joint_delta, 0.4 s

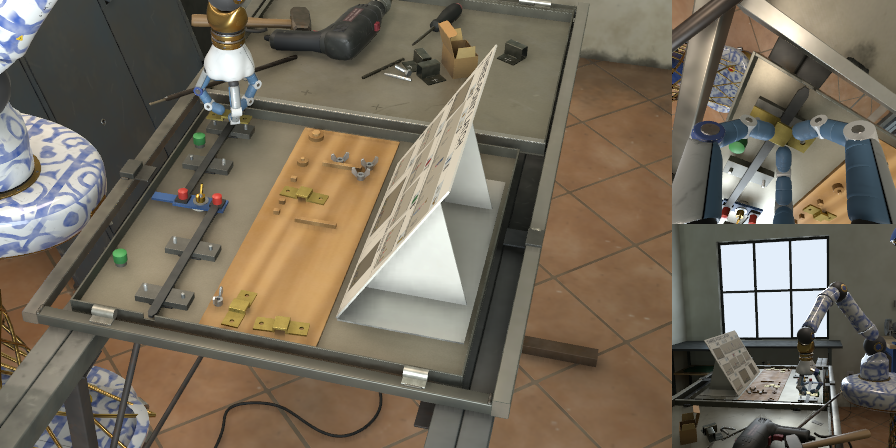R joints -9 31 39 109 -24 50 61, 389 281 939, -1 0 -100, 100 -1 -1, 24, tips 0 -20 132, 17 9 132, -18 10 132. Torso joints 542. Base. Camera 1014 -1362 2024, -20 77 -61, 97 26 1

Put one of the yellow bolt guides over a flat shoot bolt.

R507523501483509513480485t500504498i496497498m504497498 B500500500
